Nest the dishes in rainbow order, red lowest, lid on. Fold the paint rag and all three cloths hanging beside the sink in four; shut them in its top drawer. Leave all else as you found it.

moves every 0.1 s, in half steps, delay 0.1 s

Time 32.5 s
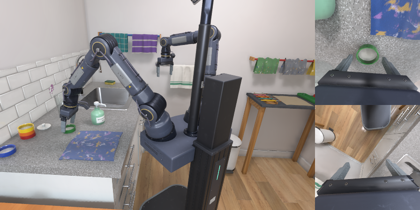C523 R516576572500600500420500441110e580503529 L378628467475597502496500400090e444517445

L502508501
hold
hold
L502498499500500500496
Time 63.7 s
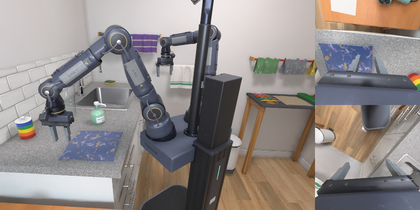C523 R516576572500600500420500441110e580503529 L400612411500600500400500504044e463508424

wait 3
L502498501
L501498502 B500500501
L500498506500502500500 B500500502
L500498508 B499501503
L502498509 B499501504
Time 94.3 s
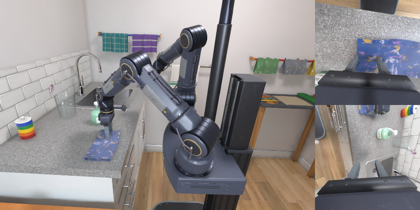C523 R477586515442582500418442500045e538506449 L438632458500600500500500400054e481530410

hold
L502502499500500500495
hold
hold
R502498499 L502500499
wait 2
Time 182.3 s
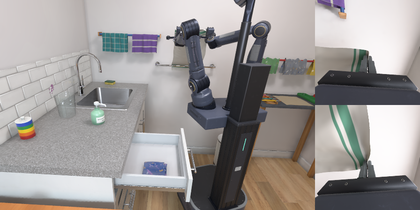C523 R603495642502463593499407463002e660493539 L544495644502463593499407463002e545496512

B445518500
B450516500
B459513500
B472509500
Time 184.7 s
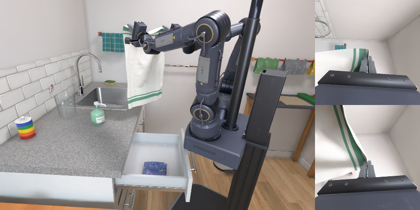C523 R509494542444462574523407470002e615493496 L461495506444463574522407470002e545496402

B490531581
B490530577
B490529574
B491527570
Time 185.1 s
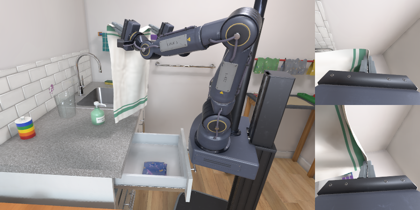C523 R487494500426463556530407477002e603493486 L451495453426463556529407477002e558496378

B492525565
B493523558
B494520552
B495518546
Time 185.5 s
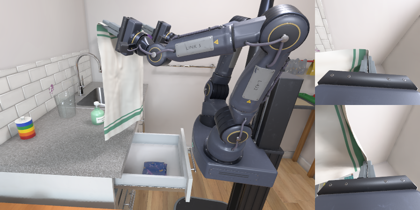C523 R480494466416463540534407484002e596493476 L454495413417463541533407484002e573496361

B496515540
B497512532
B497509524
B498507516
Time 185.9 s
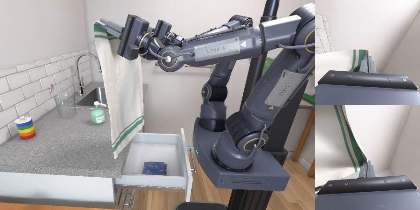C523 R478494445412463530535407488002e592493469 L459495390412463530535407488002e583496352

B499503507
hold
hold
hold
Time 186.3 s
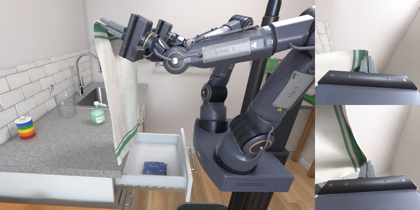C523 R478494440411463527536407489002e592493467 L461495384411463528535407489002e586496350

hold
hold
hold
hold
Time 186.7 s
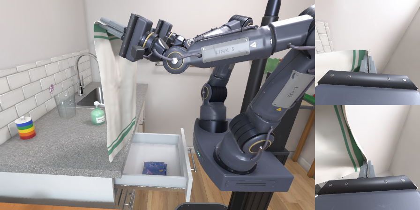C523 R478494440411463527536407489002e592493467 L461495384411463528535407489002e586496350

hold
hold
hold
hold
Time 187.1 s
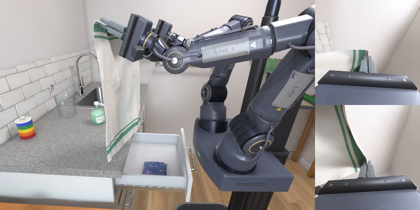C523 R478494441411463527536407489002e592493467 L461495384411463528535407489002e586496350

hold
hold
hold
hold
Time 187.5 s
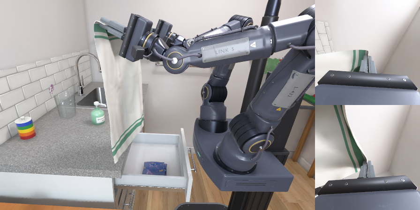C523 R478494441411463527536407489002e592493467 L461495384411463528535407489002e586496350

hold
hold
hold
hold
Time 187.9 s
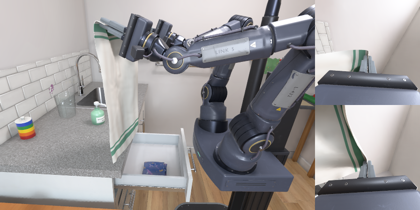C523 R478494441411463527536407489002e592493467 L461495384411463528535407489002e586496350

hold
hold
hold
hold
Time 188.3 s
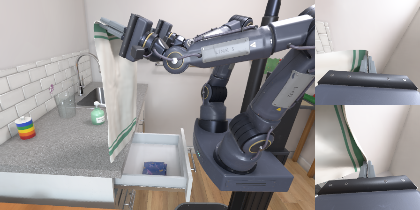C523 R478494441411463527536407489002e592493467 L461495384411463528535407489002e586496350

hold
hold
hold
hold
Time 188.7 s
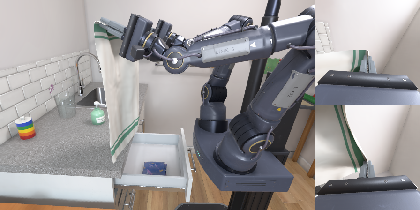C523 R478494441411463527536407489002e592493467 L461495384411463528535407489002e586496350

hold
hold
hold
hold
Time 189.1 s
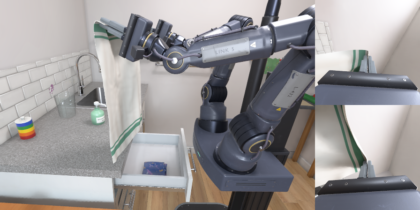C523 R478494441411463527536407489002e592493467 L461495384411463528535407489002e586496350

hold
hold
hold
hold
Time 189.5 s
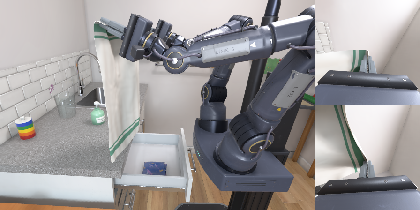C523 R478494441411463527536407489002e592493467 L461495384411463528535407489002e586496350

hold
hold
hold
hold
